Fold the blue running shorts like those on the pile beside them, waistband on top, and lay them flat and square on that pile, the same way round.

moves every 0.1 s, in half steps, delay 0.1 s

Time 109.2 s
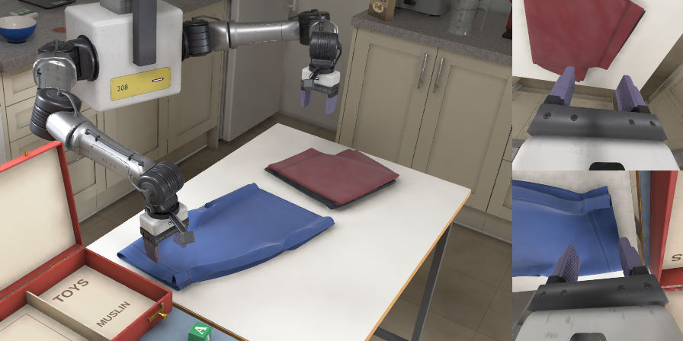C530 R463728549508600506432510427065e394670594 L555691680503600497418504557068e556659761

R489510506502484502500 L491488557503500505500
R493506505500490500500 L495492536
R498502502 L499498514502500502500
hold
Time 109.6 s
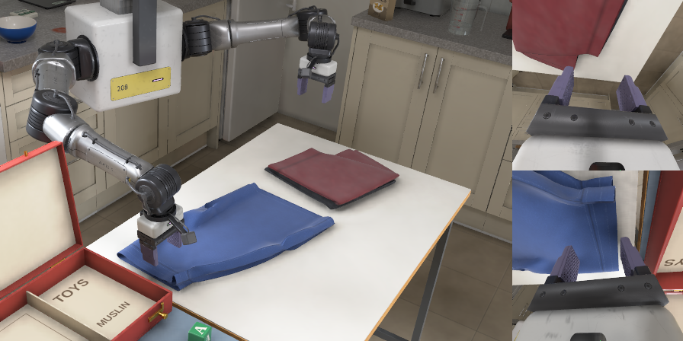C530 R461730551506600508441510420068e392671593 L554688692501600499418501557071e556660772

L500500498
hold
hold
R500506500
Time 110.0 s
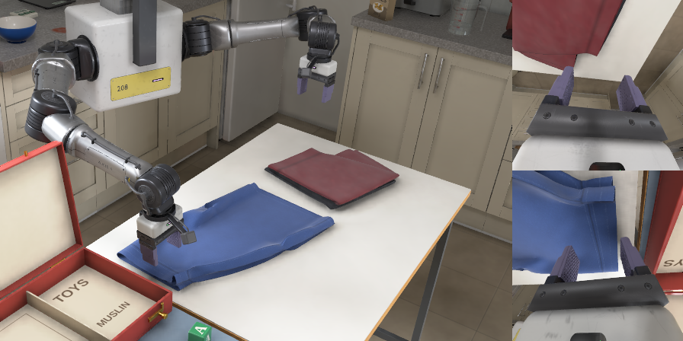C530 R461730550506600507441510420068e392670593 L553688692500600500418500557071e556660771

R500512498
R500518498
R498522500500500502500
R498524500
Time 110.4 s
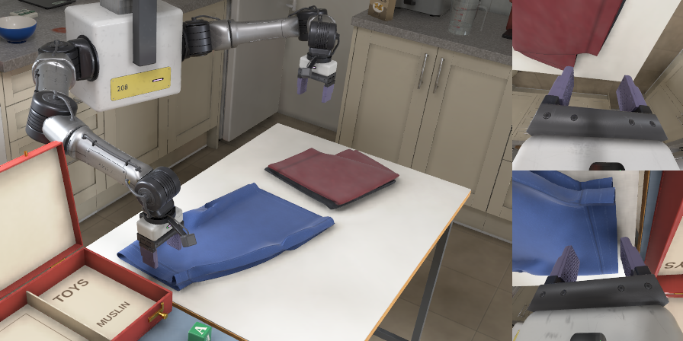C530 R461732550506600507441510420068e393672593 L553688692500600500418500557071e556660771

R498526500
R500524498498500500500
R500526498
R500524500498500502500
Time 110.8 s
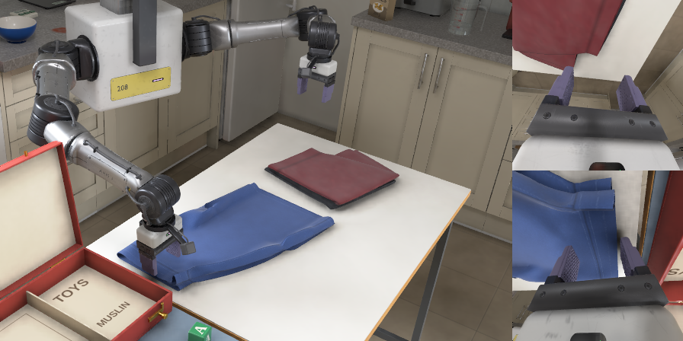C530 R461737550505600507441509420068e393674594 L553688692500600500418500557071e556660771

R500524500
R500518500
R500516498e506504501
Re502498502
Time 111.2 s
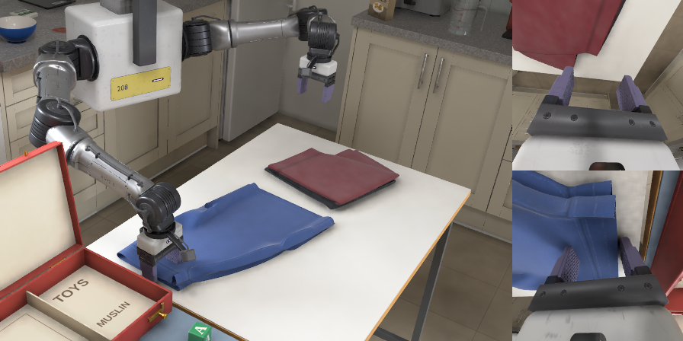C530 R461741550504600506441507420068e394677594 L553688692500600500418500557071e556660771

R500504500
hold
L500500500
R500504500500500500495
hold
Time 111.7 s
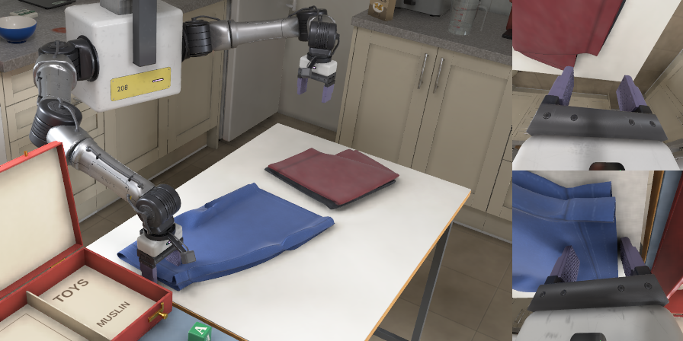C530 R461742550504600506441507420068e394677594 L553688692500600500418500557071e556660771

hold
hold
R500504502500500500497
hold
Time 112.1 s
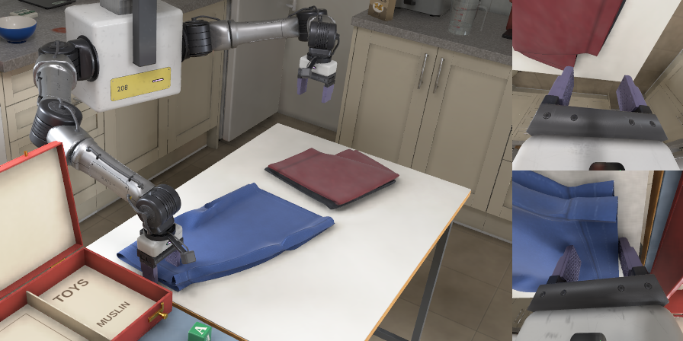C530 R461742550504600506441507420060e395677594 L553688692500600500418500557071e556660771

R500502502500500500495
R502502502
R501502504500500500494
R503504505
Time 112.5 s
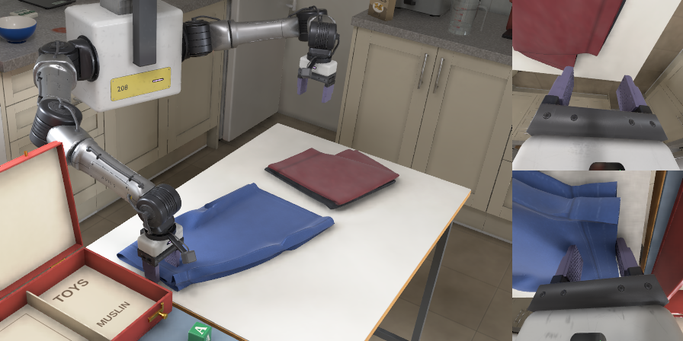C530 R461742550505600506441507420051e394677594 L553688692500600500418500557071e556660771

R503504507500500502493
R503502507
R503504507500500500494
R502504509
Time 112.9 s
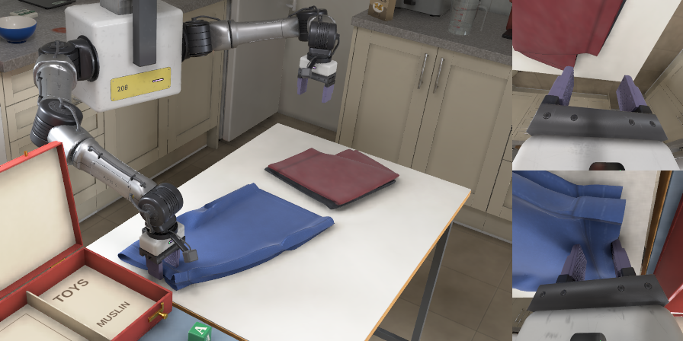C530 R462742551504600506441507420039e395676594 L553688691500600500418500557071e556660771

R502504509500500500493
R504504509
R505504507500500502494
R505504507
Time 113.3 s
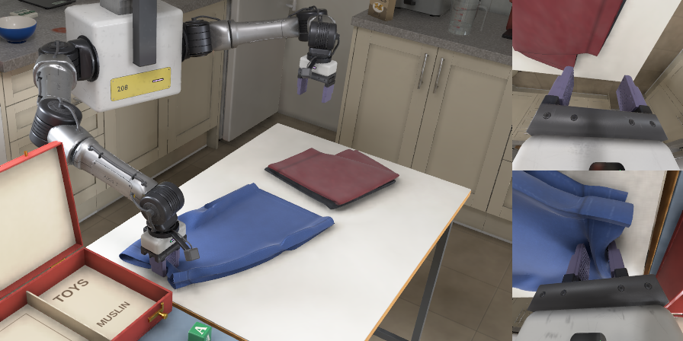C530 R463742552505600506441508420028e394676594 L553688691500600500418500557071e556660771

R504504509500500500492
R504504509
R504506509500500500490
R504506509500500500490
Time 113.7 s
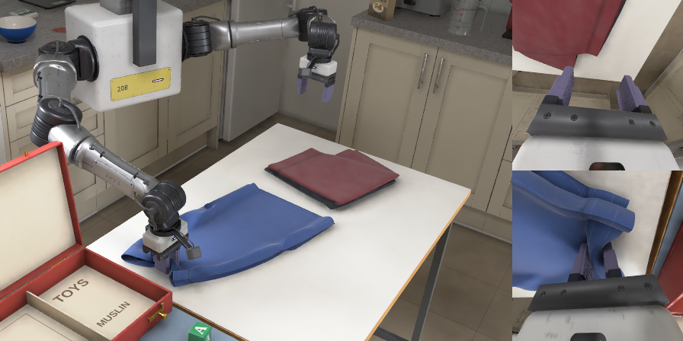C530 R463741553505600506441507420017e395676594 L553688691500600500418500557071e556660771

R502508509500500502493
R500508508500500500493
R500508508500498500495
R499508506500498500495
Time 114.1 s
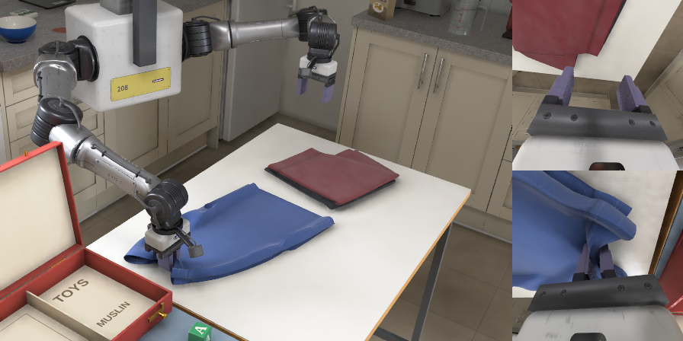C530 R464741554505600505441507420011e395676594 L554688691500600500418500557071e556660771

R499508506500500502495
R499508504
hold
hold
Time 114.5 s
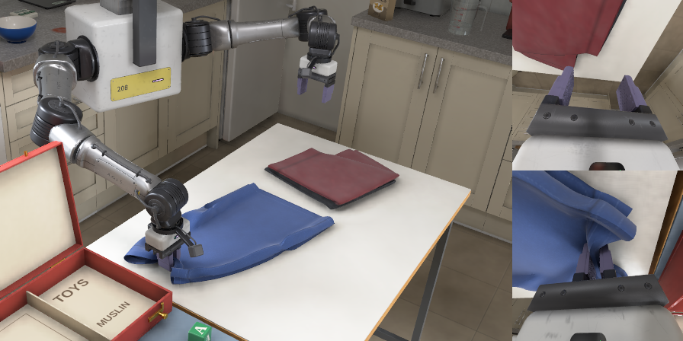C530 R464741554504600505441507420011e395676594 L553688691500600500418500557071e556660771

R499494504502500498500
R499478504
R498466502504500499500
R498458500505498497500
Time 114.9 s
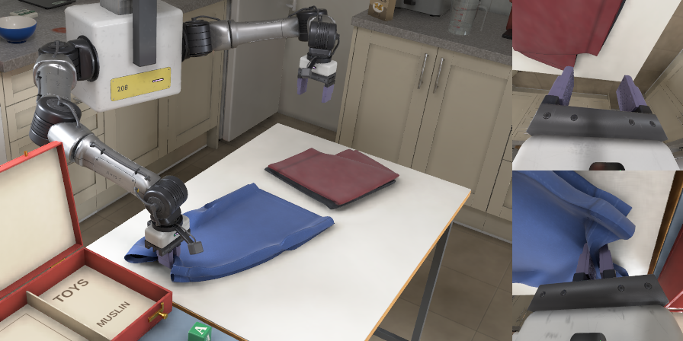C530 R464739555505600506441508420010e394675594 L553689692500600500418500557071e556660771

R500454498505500497500e496476499
R500448500505500497500e498468500
R502446502505500497500e496472501 Le499494504
R503444505505500497500
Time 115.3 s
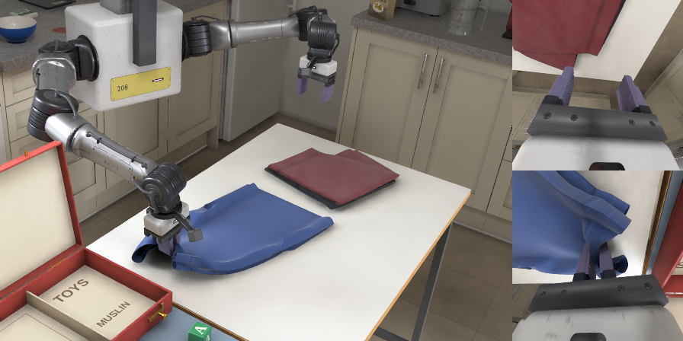C530 R464729555507599510441512420010e393670594 L553688692500600500418500557071e556660771

R505442507505500497500
R508440510505500497500
R510442512
R511442516502500498500
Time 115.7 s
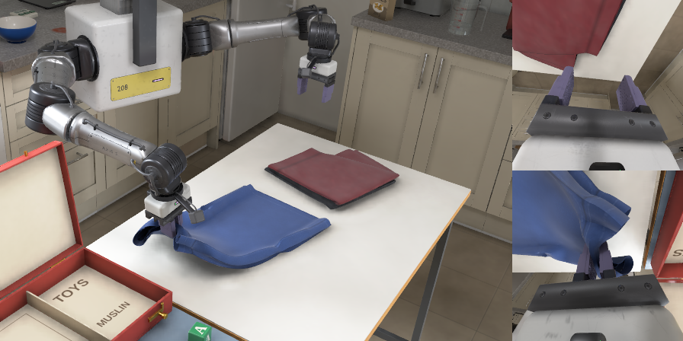C530 R466717557510599513442516421010e392666594 L553688692500600500418500557071e556659772

R513444519
R514448521e505470505
R516454522e509470506
R518456524e511472506
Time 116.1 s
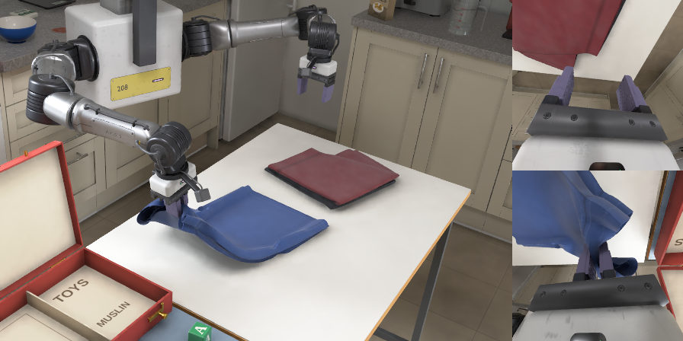C530 R468706561510599514442517421010e392660595 L553688692500600500418500557071e556659772

R518462524
R520464524500500502500
R518470524498500502500
R516474523498500502500
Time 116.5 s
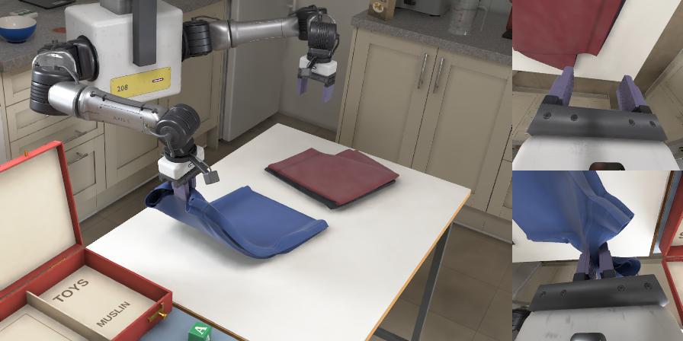C530 R472699565509599513441516421010e394656596 L553688692500600500418500557071e556659771

R514480521498500502500
R513484517
R508492510
hold
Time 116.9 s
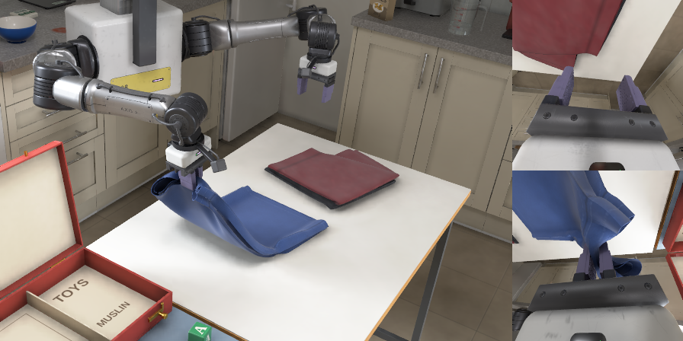C530 R475695569509599512441515420010e396653597 L553688692500600500418500557071e556659771

hold
hold
hold
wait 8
R509492514498500502500
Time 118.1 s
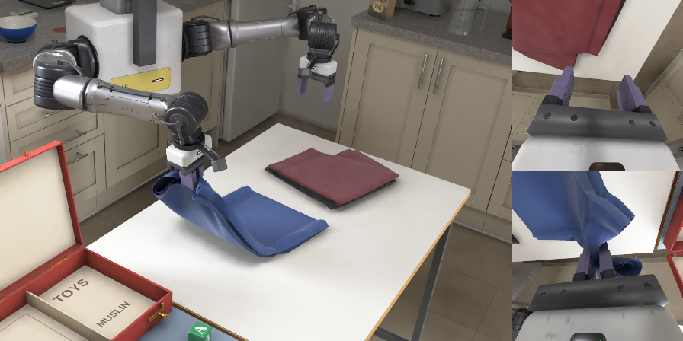C530 R475695570509599512441515420010e396653597 L553688692500600500418500557071e556659772

R521484529495500503500
R531480541493500505500
R532480543493500505500e526476513
R534480545493500505500e529474516
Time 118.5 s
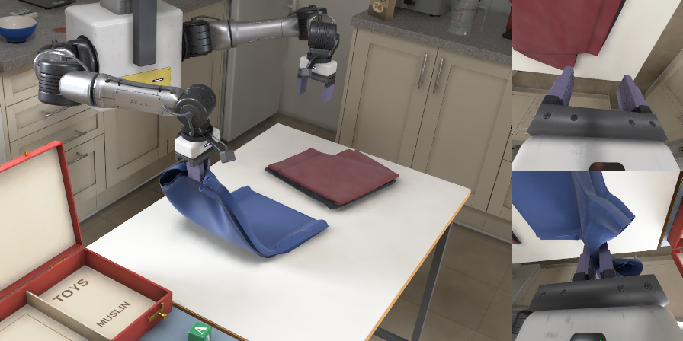C530 R479692575506599509441511420010e399651598 L553688692500600500418500557071e556659772

R535482548493500505500e531476518
R539486552493500505500e535480519
R542488557493498507500
R542494557493500507500
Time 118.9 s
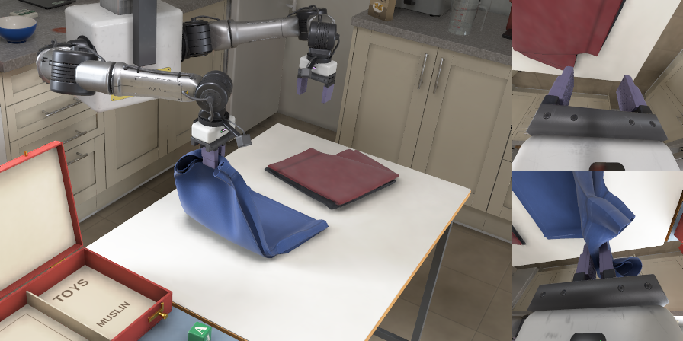C530 R487689586503600504441505420010e405646602 L553688692500600500418500557071e556659771

R542498557491500506500
R543502559490500508500
R545508562488500508500
R545518562488500508500e554490535
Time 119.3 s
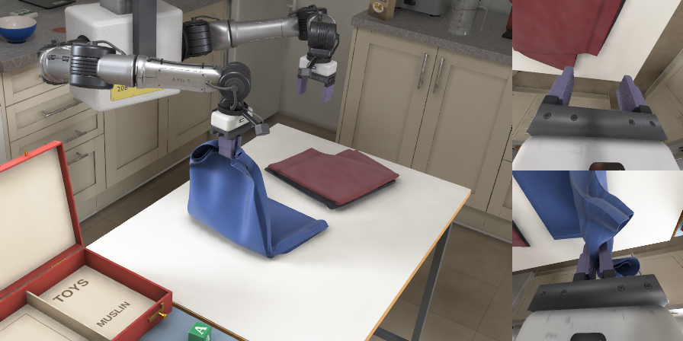C530 R496689598497600497441496419010e414644606 L553689692500600500418500557071e556659771

R543524561488500508500
R541526559488500510500
R542530557488500510500
R542534555488500508500
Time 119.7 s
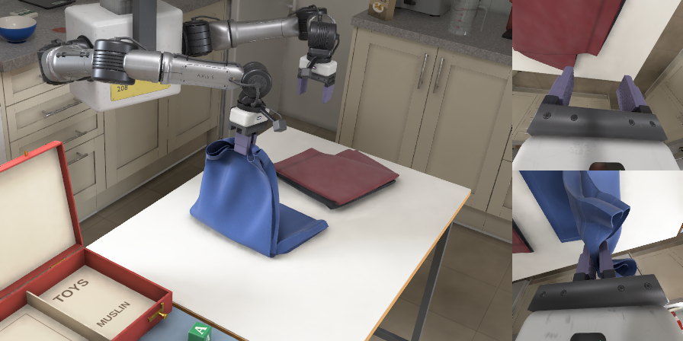C530 R504694610491599488441485420010e425643614 L553689692500600500418500557071e556659771

R540538555488500508500
R539544552488500508500e556516546
R535550550488500508500
R532552545489500506500
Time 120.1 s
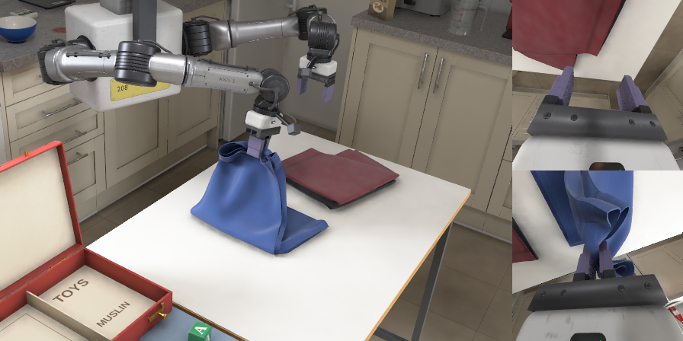C530 R513702621485597480442475422010e437646622 L553688692500600500418500557071e556659771

R529554540491498506500
R524556533491500506500
R521554527491500506500
R518552524493500505500
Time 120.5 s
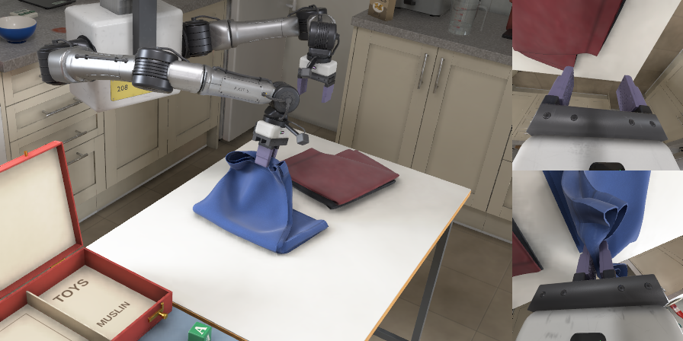C530 R518714629481594473444467424010e447653630 L553688692500600500418500557071e556659771

R516552522495500505500e528530532
R513552517495500505500
R511550514493500503500
R510546512493500503500
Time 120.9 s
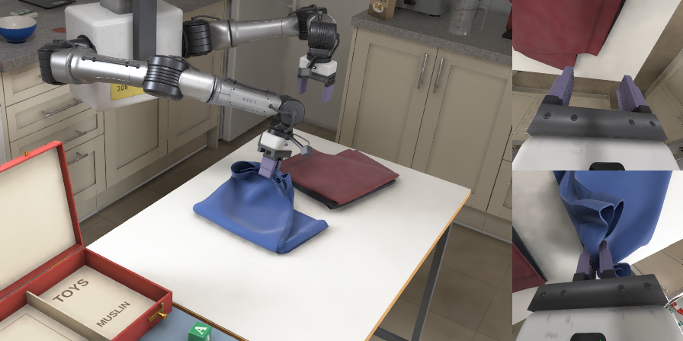C530 R521724633477593470445462425010e453660637 L553688692500600500418500557071e556659772

R508544510495500503500
R505540507495500503500e510542510
R503536505
R502522502498500502500
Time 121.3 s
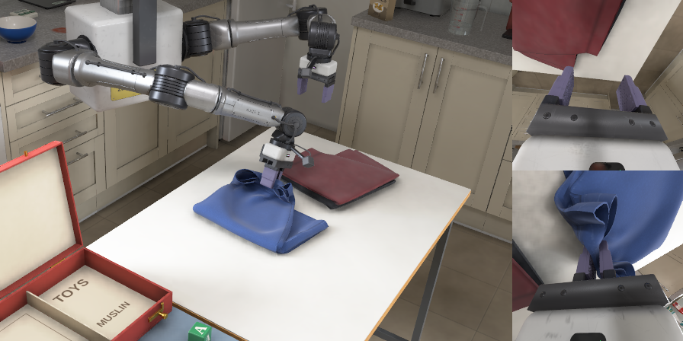C530 R523733635475591467446459427010e456667640 L554689692500600500418500557071e556659772

hold
hold
hold
hold
hold
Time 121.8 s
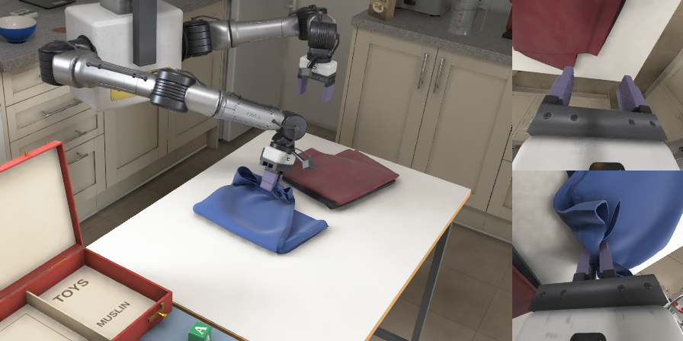C530 R523735635475591466446458427010e457670641 L553688692500600500418500557071e556659772

R502500502500500500514
R504500503502500498519
R503502505
R503502505502500498524
R505500507502500498500
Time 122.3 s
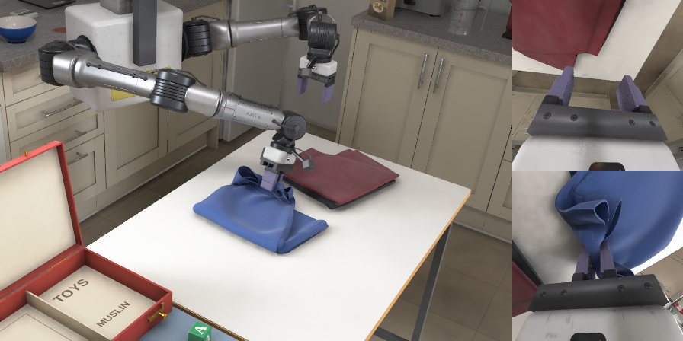C530 R523735635476591467446459427017e457670641 L553688692500600500418500557071e556659772

R507500507505500497512
R508500510507500495500
R508500510509500494500
R508500512510500492500
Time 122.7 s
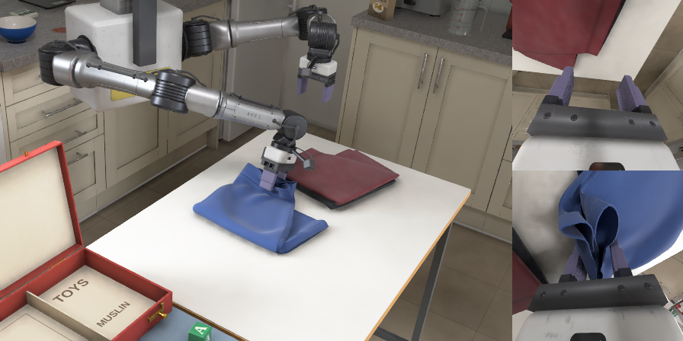C530 R525735637477593470445462425038e457671641 L553688692500600500418500557071e556659772

R508500512510500492500
R509500514510500492500
R511500516512500492503
R513502517512500492500
